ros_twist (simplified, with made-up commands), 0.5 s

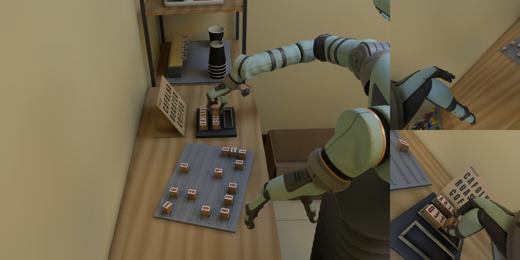R 496 -440 60, 6 -2 -100, 100 0 6, 8, tips 13 24 104, 13 52 105, 6 38 52. L 392 324 392, 0 0 -100, -100 0 0, 81, tips 13 10 103, 18 -89 104, 3 -89 105. Base. Camera 491 738 903, 6 -78 -62, -100 -3 -6

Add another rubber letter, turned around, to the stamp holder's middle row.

right_twist: {linear: {x: -0.001, y: 0.004, z: -0.041}, angular: {x: 0.00, y: 0.00, z: 0.00}}
right_gripper: {position: 0.000}
right_thumb: {thumb_x: 0.000, thumb_y: 0.000, thumb_z: 0.000}
right_index: {index_x: 0.000, index_y: 0.000, index_z: 0.000}
right_middle: {middle_x: 0.000, middle_y: 0.000, middle_z: 0.000}
left_twist: {linear: {x: 0.000, y: 0.000, z: 0.000}, angular: {x: 0.00, y: 0.00, z: 0.00}}
left_gripper: {position: 0.081}
left_thumb: {thumb_x: 0.000, thumb_y: 0.000, thumb_z: 0.000}
left_index: {index_x: 0.000, index_y: 0.000, index_z: 0.000}
left_middle: {middle_x: 0.000, middle_y: 0.000, middle_z: 0.000}
cmd_vel: {linear: {x: 0.000, y: 0.000}, angular: {z: 0.000}}
